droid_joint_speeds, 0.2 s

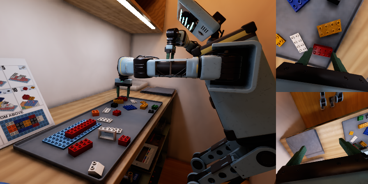R joints 151 46 -90 113 -59 102 -110, 401 -201 1126, -1 0 -100, 0 100 0, 110. L joints 114 9 -87 55 85 -89 -31, 635 76 876, 0 1 -100, 97 23 0, 62. Torso joints 387. Camera 115 890 1125, 43 -87 -22, -89 -46 6

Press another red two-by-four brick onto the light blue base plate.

[0.00, 0.00, 0.00, 0.00, 0.00, 0.00, 0.00, 0.00, 0.00, -0.02, 0.00, -0.03, 0.00, 0.01, -0.01, 0.57, 0.000]
